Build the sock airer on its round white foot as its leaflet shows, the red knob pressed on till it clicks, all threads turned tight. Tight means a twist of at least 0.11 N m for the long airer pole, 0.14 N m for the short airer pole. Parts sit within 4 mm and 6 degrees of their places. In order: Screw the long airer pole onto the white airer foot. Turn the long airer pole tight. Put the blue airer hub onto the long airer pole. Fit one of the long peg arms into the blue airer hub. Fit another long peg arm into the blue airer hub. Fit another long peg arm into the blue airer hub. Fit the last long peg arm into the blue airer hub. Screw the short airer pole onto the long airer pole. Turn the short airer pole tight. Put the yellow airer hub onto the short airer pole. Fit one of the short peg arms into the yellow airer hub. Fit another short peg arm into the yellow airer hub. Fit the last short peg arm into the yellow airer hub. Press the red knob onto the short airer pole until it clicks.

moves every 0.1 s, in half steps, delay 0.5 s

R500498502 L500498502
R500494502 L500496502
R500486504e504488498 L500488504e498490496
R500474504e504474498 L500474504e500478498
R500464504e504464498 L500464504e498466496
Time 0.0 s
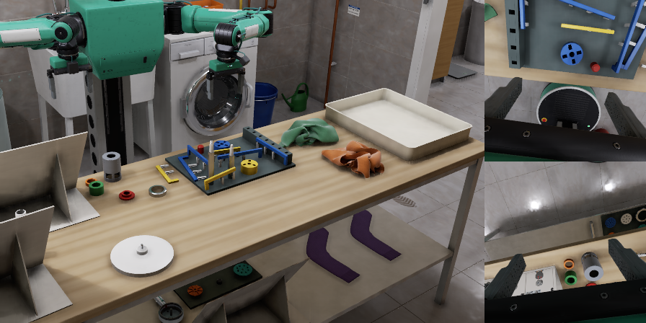C528 R374685715500600501585500552110e283643731 L501691740500600500415500447110e532649827

R500456504e504462498 L500456504e498462496
R500450502e506462496 L500450502e498462496
R500452502e506458496 L500452502e498458496
R500454502e504456498 L500454502e498458496
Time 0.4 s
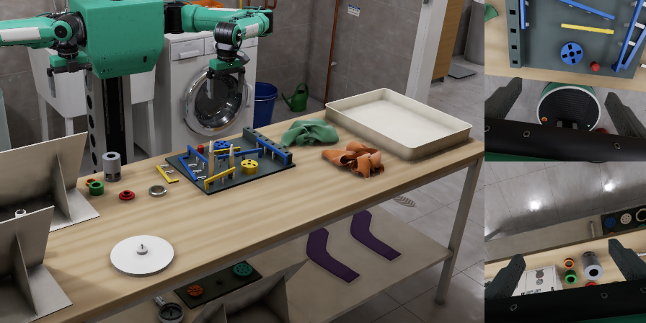C528 R374682715500600501585500552110e283640731 L501688740500600500415500447110e532646827

R500460504e504458498 L500458502e498462496
R500458504e504458498 L500458504e498462496
R500458502e504460498 L500460504e498462498
R500460502e504464496 L500462502e498466496
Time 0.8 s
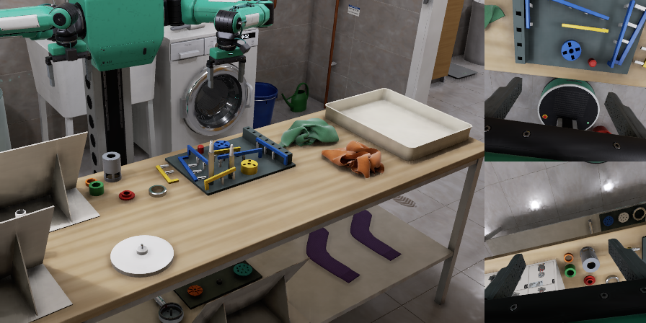C528 R374671715500600501585500552110e283631731 L501677740500600500415500447110e531636827

R500460504e504462496 L500460502e498464496
R500458504e504458498 L500458502e498460496
R500462504e504460498 L500462504e498464498
R500462502e504464496 L500462504e498466496
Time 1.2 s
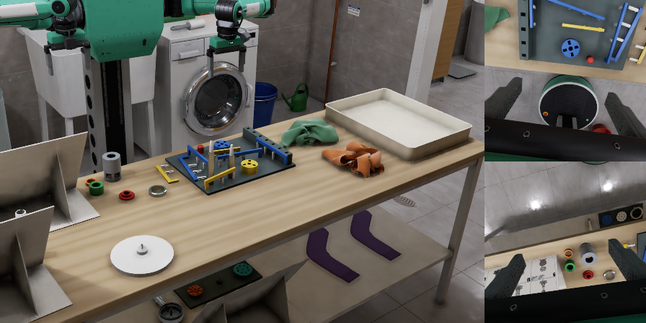C528 R374663715500600501585500552110e283622731 L501669740500600500415500447110e531627827

R500458502e504460496 L500458504e498462496
R500456504e504456498 L500456502e498458496
R500456504e504458498 L500458502e498460496
R500458504e506460496 L500458504e498462496
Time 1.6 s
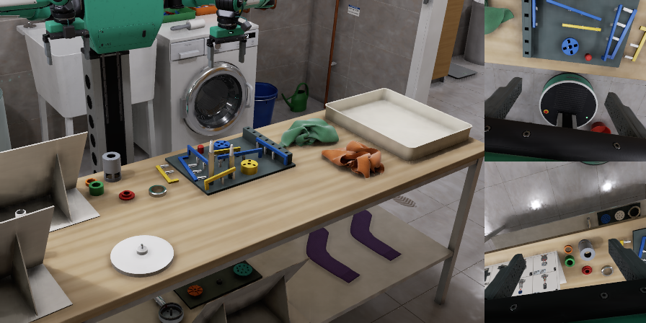C528 R374654715500600501585500552110e283614731 L501660740500600500415500447110e531619827

R500462502e504460496 L500462504e500462498
R500472502e504462498 L500472504e500468498
R500482504e504476498 L500484504e498482496
hold
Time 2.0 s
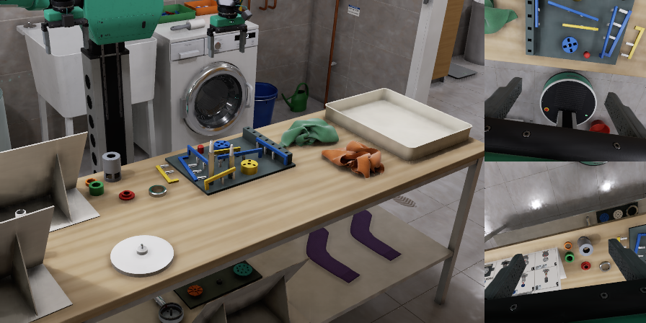C528 R374645715500600501585500552110e283604731 L501651740500600500415500447110e531610827

hold
L500496502
hold
hold
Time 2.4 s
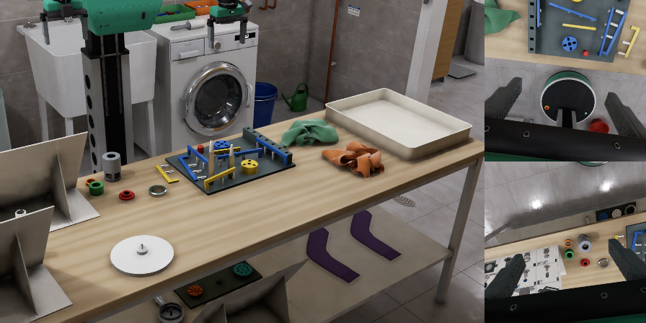C528 R374639716500600501585500552110e283597731 L501645740500600500415500447110e532603827

B501499502
B507495510
B517489521
R504502496 B527484533
B536479544
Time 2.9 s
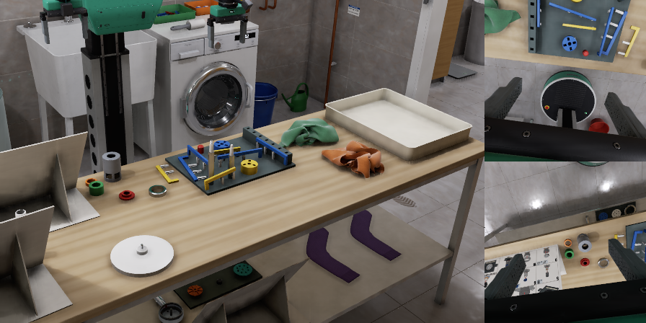C528 R374639715500600501585500552110e283597731 L501645740500600500415500447110e532603827

B543475553
B548472559
B550471563
B551471564
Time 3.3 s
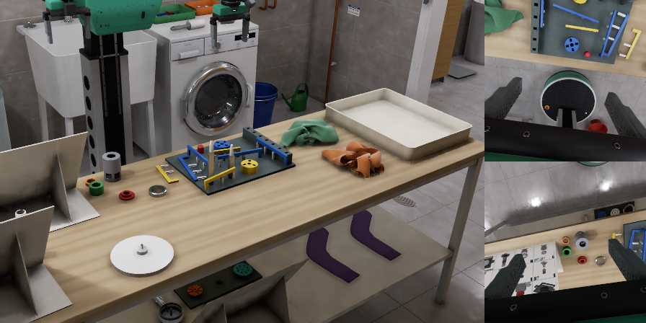C528 R382638708500600501582500557110e292597717 L508645740500600500418500442110e533603827

B550471563
B547473558
B541476551
B533480542
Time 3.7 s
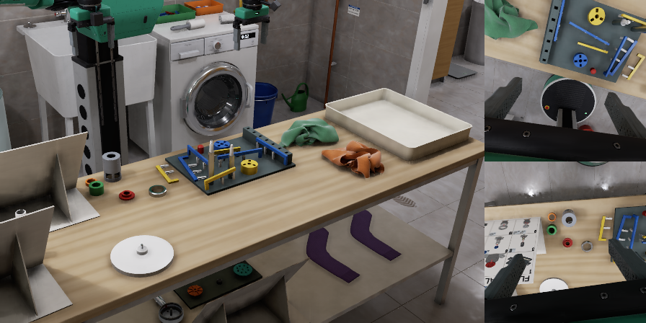C528 R411639685500600501571499571110e320597679 L529645739500600501430500429110e538603831

R494494508 B525485532
B515490520
hold
hold
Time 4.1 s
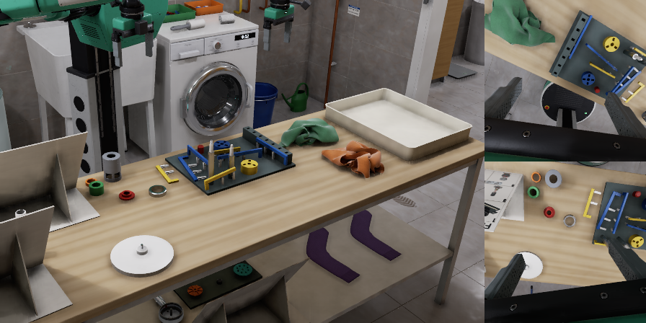C528 R444639669499600501557500582110e354597646 L550645743499600500444500417110e542603835

hold
hold
hold
hold
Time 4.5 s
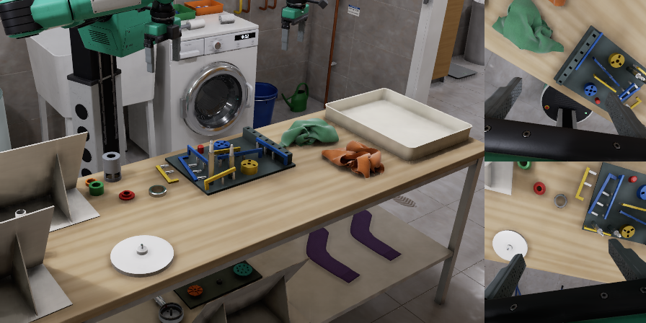C528 R456639665499600501551500586110e368597636 L557645746499600500450500414110e543602838

hold
hold
hold
hold
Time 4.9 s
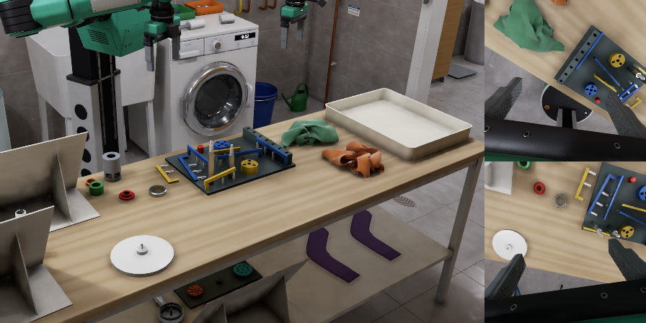C528 R455639665499600501551500586110e368597636 L556645746500600500450500414110e543603837

R508486506500504500500
R520480509500508500460
R537508517500514500460
R551546522500520500460
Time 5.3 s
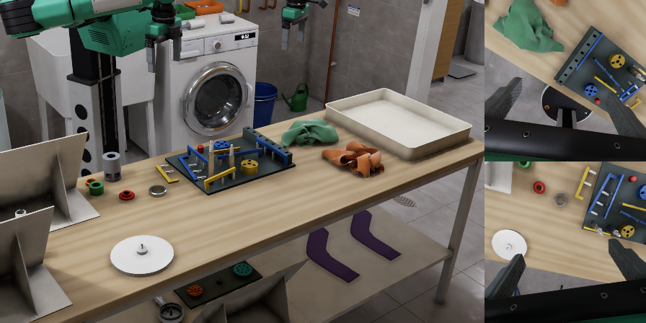C528 R455639665499600501551500586110e368597636 L556645746500600500449500414110e543602837

R559574524498526500460
R561588522498534498476e568510499
R557596522500538498500e568516501
R551596522500538498500e564522501
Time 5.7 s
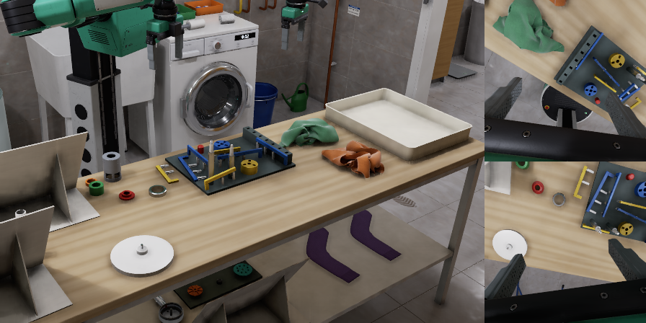C528 R459637666500600501555499584096e373595636 L556645746500600500449500414110e543602837

R549598522500538498500
R549598520498538498500
R547602518498536498500
R541602516500534498500
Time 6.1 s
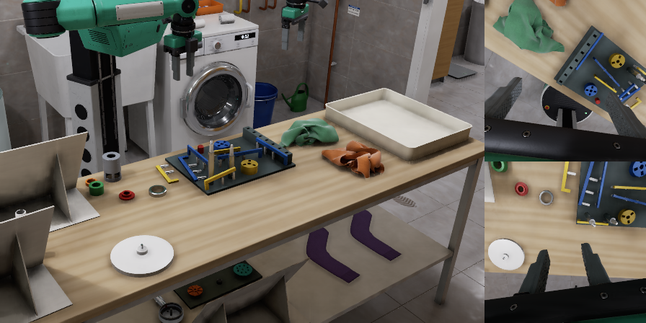C528 R472655670499600500572500569042e387598636 L556645746500600500449500414110e543602837

R529590513500528498500e548536510
R518574509500520498500
R510554506500512498500
R504536502500506498500
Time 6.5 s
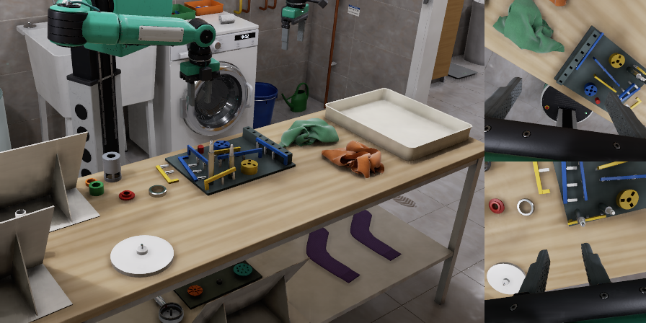C528 R484680675499600500591501542042e402605637 L556645746500600500449500414110e543602837

R500518502
hold
hold
hold
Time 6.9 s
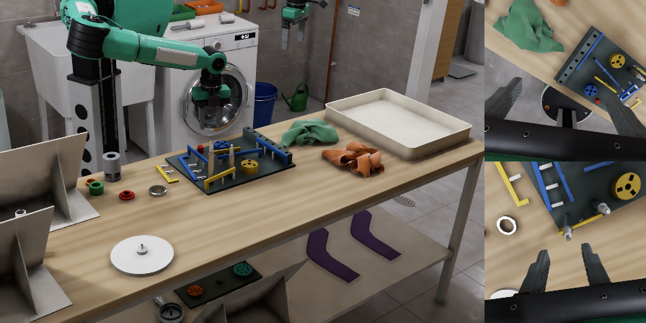C528 R489697677499600500596501527042e410612639 L556645746500600500449500414110e543602837

hold
hold
R496496502
hold
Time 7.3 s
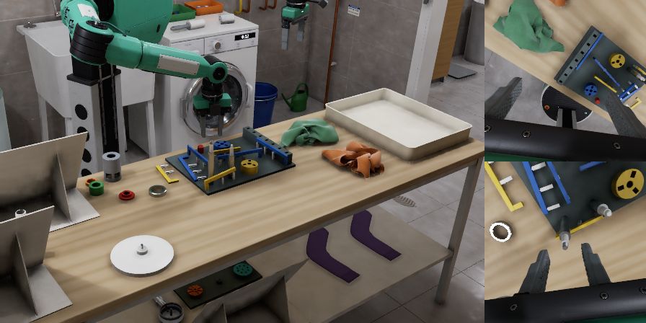C528 R490700677500600500597500526042e410614639 L556645746500600500449500414110e543602837

R498496502
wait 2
R498514502498502500500
R498532502
R500548502
R500556502500500500500
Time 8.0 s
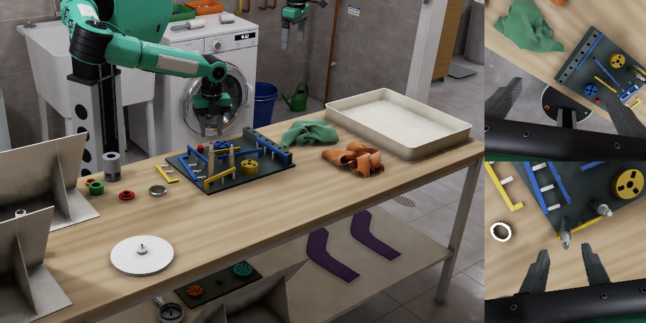C528 R489699677500600500597500526042e410614639 L556645746500600500449500414110e543602837

R498558502
R498552502
R498544500
R498534502e516514507
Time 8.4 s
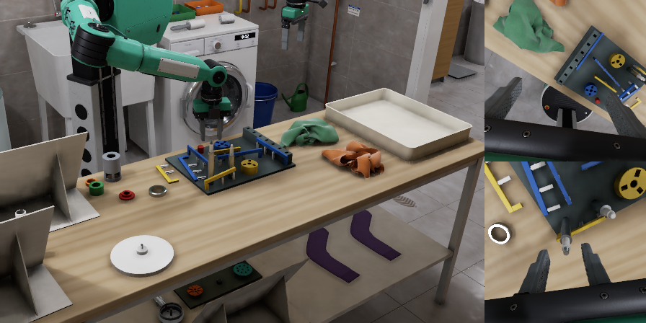C528 R490706677500600499597501525042e412617639 L556645746500600500449500414110e543602837

R498520502
R500510502
hold
hold
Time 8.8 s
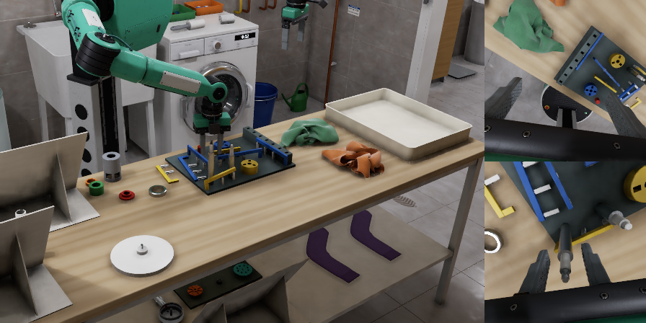C528 R489719677499600500597501525042e414623640 L556645746500600500449500414110e543602837

R498498502500500500460
R498498502500500500460
R498498500500500500468
hold
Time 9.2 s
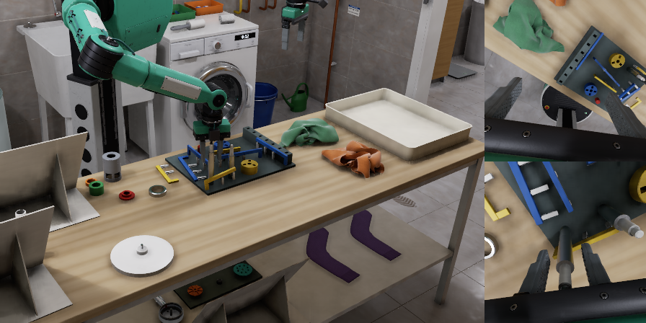C528 R490722677499600499597501525042e415624641 L556645746500600500449500414110e543602837

hold
R498492502
R498482502
R498464502
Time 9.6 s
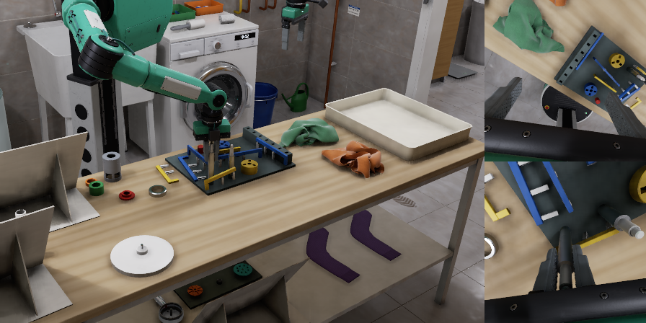C528 R489722677499600500597501525019e415624641 L556645746500600500449500414110e543602837

R498452502
R498454502
R498464502
R500480500
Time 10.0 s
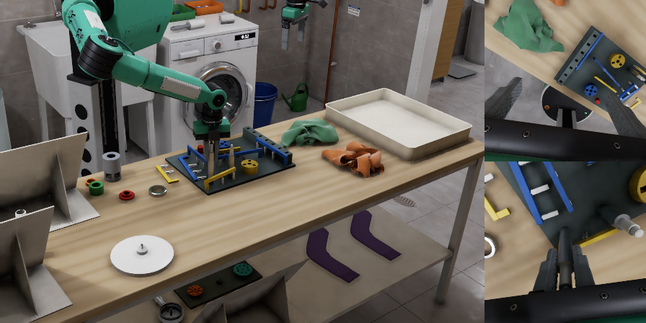C528 R489720677499600500597501525019e414623641 L556645746500600500449500414110e543602837

hold
R498498502
hold
R498494500
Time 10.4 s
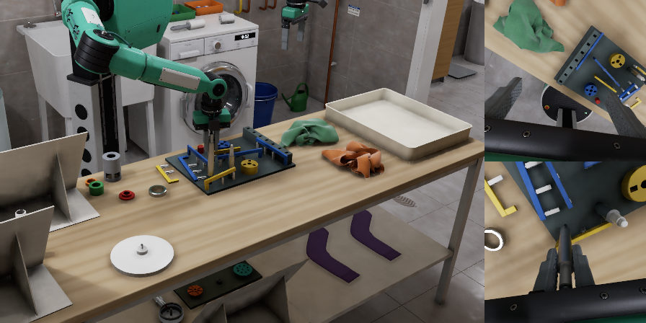C528 R489710677500600500597501525019e412619640 L556645746500600500449500414110e543602837

R494480494
R489466484
R480458463500498500500
R470458439
R461464420500496500500
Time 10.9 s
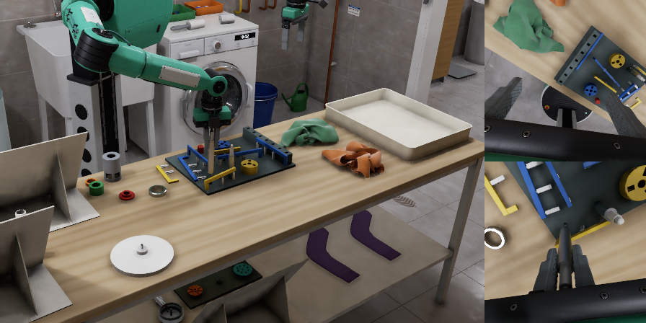C528 R489710677499600500597501525019e412619640 L556645746500600500449500414110e543602837

R456470406500496500500e433484487
R454478402500496500500e438486491
R454484402500496500500e440496492
R454488402500496500500e444504494
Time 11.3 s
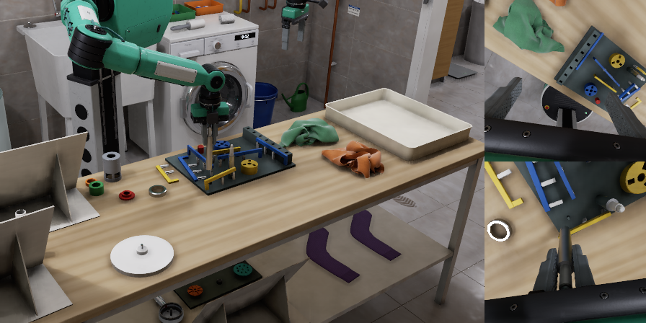C528 R486703671499600500596501526019e404615637 L556645746499600500449500414110e543602837

R454490402498496500500e452498498
R452494402498494500500e462498500
R454494404
R456496402500496500500
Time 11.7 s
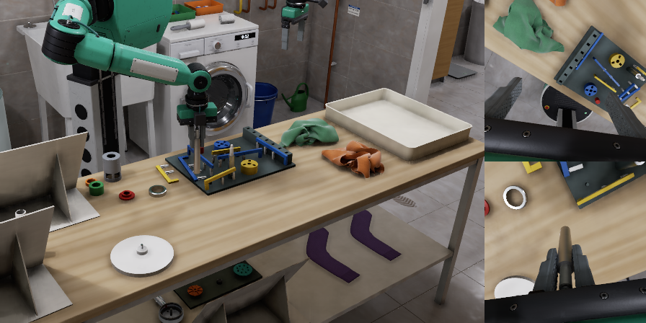C528 R477698650500600500596500529019e387613634 L556645746500600500449500414110e543603837

R454500402500494500500
R454504404498496500500
R454508404498496500500
R456512404498496500500
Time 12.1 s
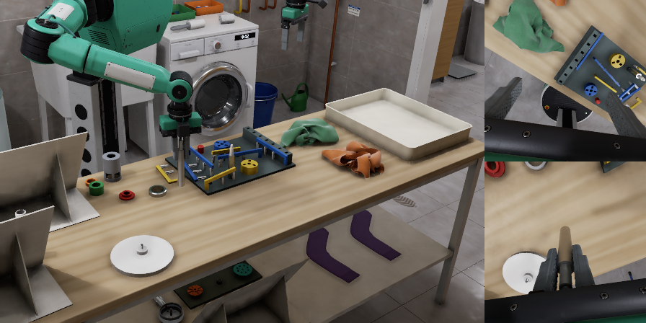C528 R466696627500600500594500533019e376613634 L556645746500600500449500414110e543603837

R456520408498496500500e518508497
R465528423
R474532445498498500500
R485532469
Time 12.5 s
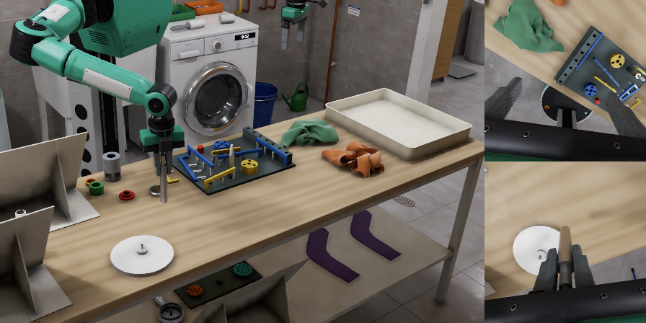C528 R455698602500600501593500537019e371615634 L556645746500600500449500414110e543603837

R491526486
R496514498
hold
hold
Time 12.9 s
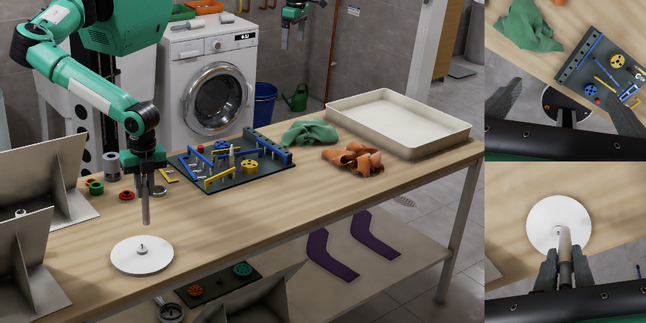C528 R447703585500600501592500538019e374617634 L556645746500600500449500414110e543602837

hold
hold
R500496504
hold
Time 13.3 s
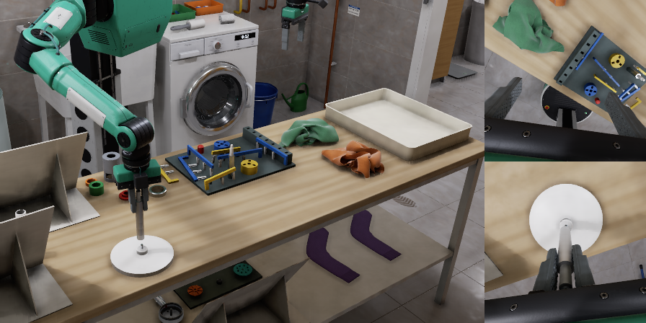C528 R446708582500600500592500539019e375619634 L556645746500600500449500414110e543602837

hold
R500496504
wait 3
R500502502
R500506502
R500508502
R500506502
R500506502
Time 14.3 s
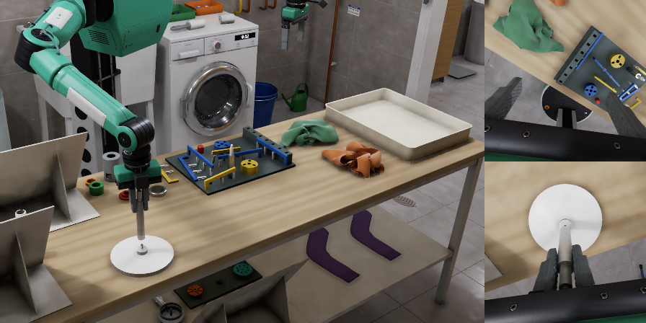C528 R446708582500600500592500539019e375619634 L556645746500600500449500414110e543602837

R498506502
R498506502
R500506504
R500506504
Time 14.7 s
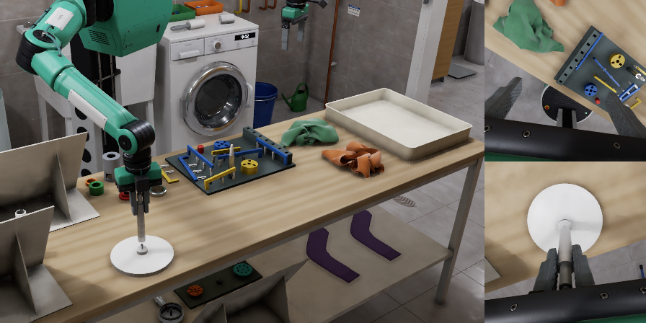C528 R446711582500600500592500539019e377620634 L556645746500600500449500414110e543602837

R498506504
R498506504
R500506502
R500506502
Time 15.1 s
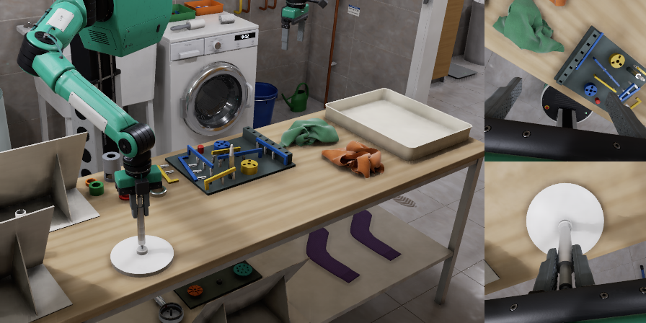C528 R446713582500600500592500539019e377621634 L556645746500600500449500414110e543602837

hold
R500502504
hold
hold
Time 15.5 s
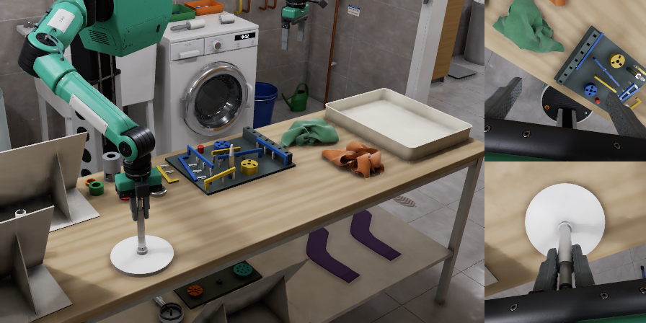C528 R446715582500600500592500539019e378622634 L556645746500600500449500414110e543602837

R500502504500544500500
R500502504500588498500
R500502502500602498500e512498500
R500502502502602498500
R500502502500604498500
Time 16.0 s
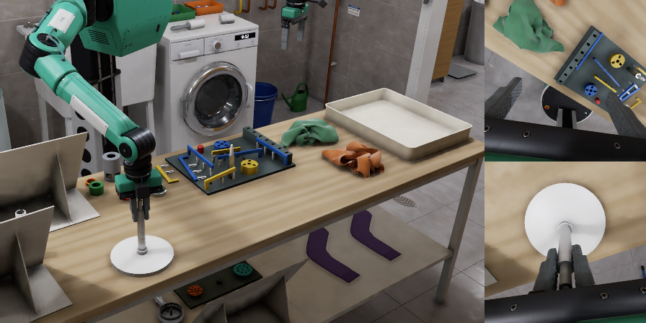C528 R446715582500600500594500534019e378622634 L556645746500600500449500414110e543602837

R500502502500604498500
R500502502500602498500
R500502502500604498500e514496499
R500502502500604498500
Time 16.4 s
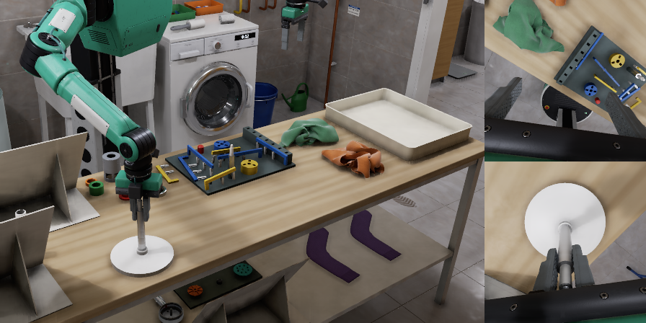C528 R446715582500600500595500469019e379622634 L556645746500600500449500414110e543602837

R500502502500604498500
R500502502500604498500
R500502502500604498500
R498502502500602498500
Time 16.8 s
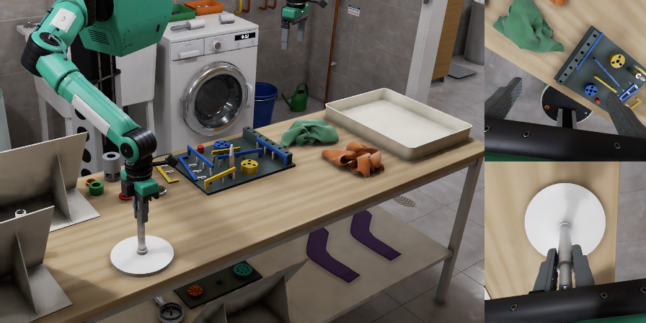C528 R447715581499600500544500410019e380621634 L556645746500600500449500414110e543602837

R498502502500604498500e510498500
R498502504498604498500
R498502504498602498500
R498502504500604498500
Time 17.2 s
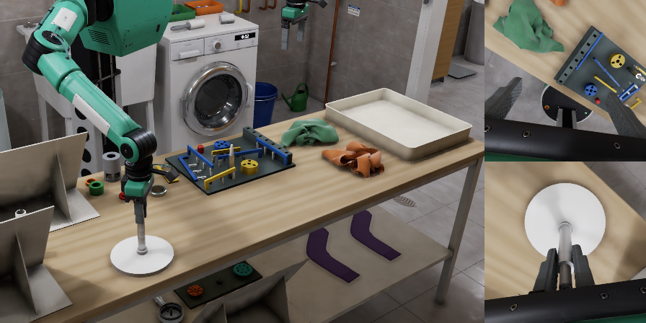C528 R447716581499600500458500409019e381620634 L556645746500600500449500414110e543602837

R498502504500604498500e512496500
R498502504500604498500
R498502504500602500500
R498502504500602500500
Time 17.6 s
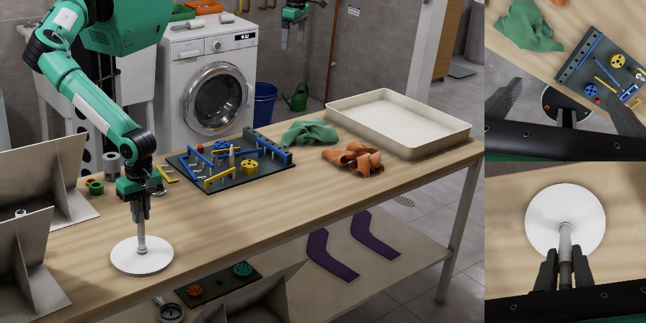C528 R446716581499600500410500456019e381619634 L556645746500600500449500414110e543603837

R498502504500604498500
R498502504500604500500
R500502506500604500500
R500502506500604498500
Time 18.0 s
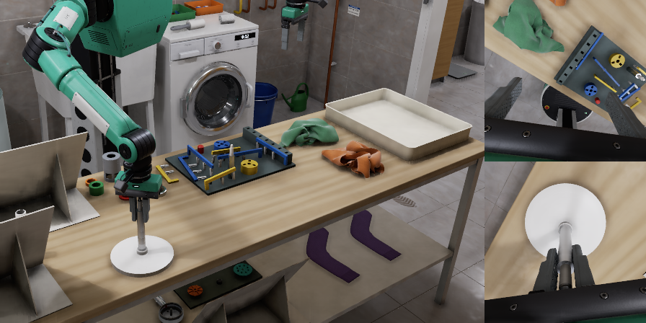C528 R446716581500600500406499533019e382618634 L556645746500600500449500414110e543603837

R500502504500596498500
R500502504500560500500
R500502504500520500500
hold
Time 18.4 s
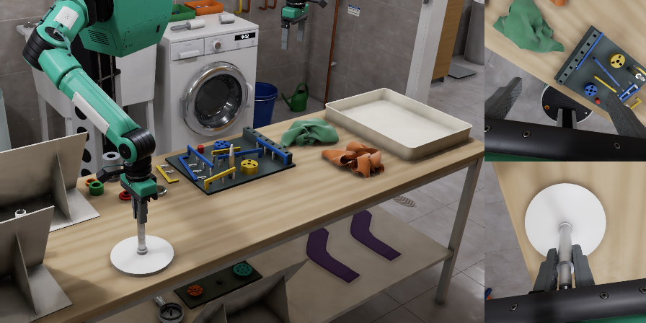C528 R446716581500600500466500594019e382617634 L556645746500600500449500414110e543603837

hold
R502502504500500498512
R502500504500494498500
R502498502500458500500
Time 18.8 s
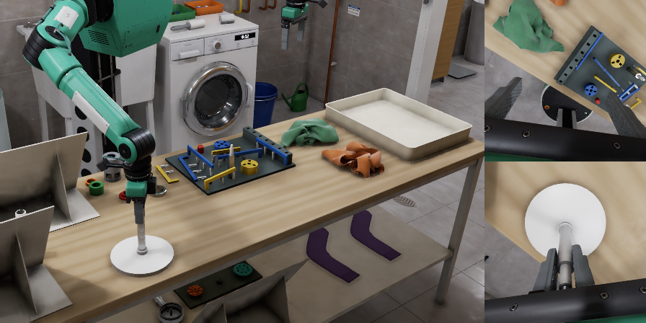C528 R446716581500600500502500600019e382617634 L556645746500600500449500414110e543603837

R500496502498418500500
R498496504498402500500
R496496504500400500500
R498496504500398500500
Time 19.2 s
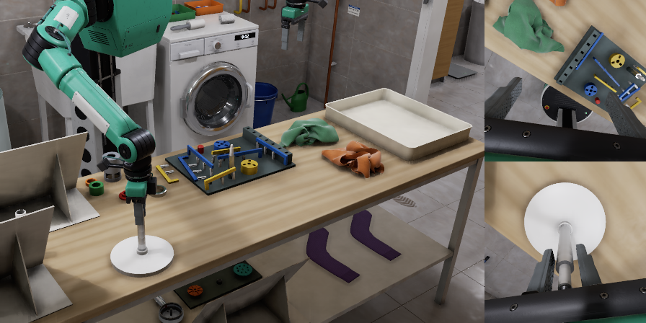C528 R447716581500600500495500600031e382617634 L556645746500600500449500414110e543603837

R500496504498398500500
R500498504498398500500
R500498502500400500500
R498496502500400500500e512504500
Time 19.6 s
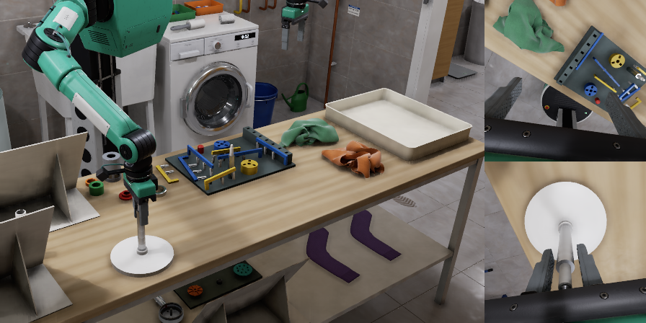C528 R446716581500600500429500570031e381619634 L556645746500600500449500414110e543603837

R498496502498398500500
R500496504498398500500
R498498504500400500500
R498498502500398500500
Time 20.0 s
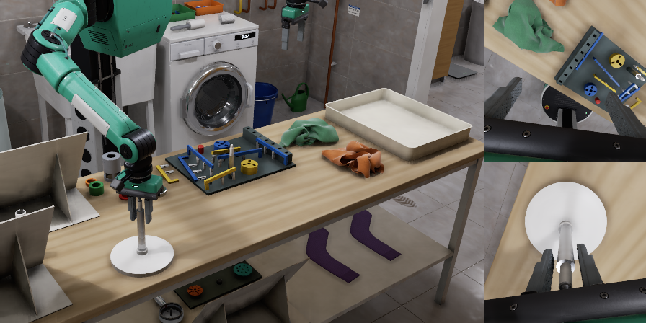C528 R447716581500600501400500499031e380621634 L556645746500600500449500414110e543603837

R500496502498398500500
R498496504498400500500e506504500
R498496504500400500500
R498496502500400500500
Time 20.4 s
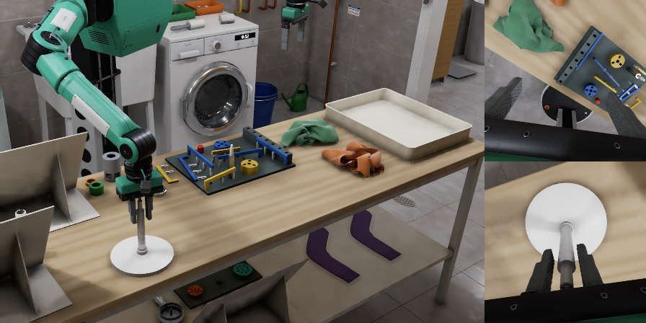C528 R446716581500600500430500429031e380621634 L556645746500600500449500414110e543603837

R498498502498398500500
R500498502498398500500e510504500
R500498504500400500500
R500496504500400500500
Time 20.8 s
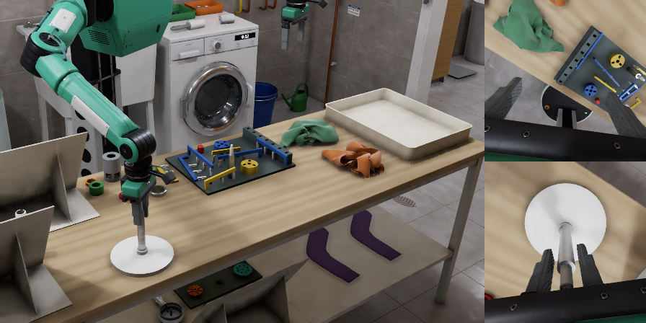C528 R447716581500600500500500400031e379622634 L556645746500600500449500414110e543602837

R498496502500398500500
R498496502498398500500
R498496504498400500500e512502498
R500496504500400502500
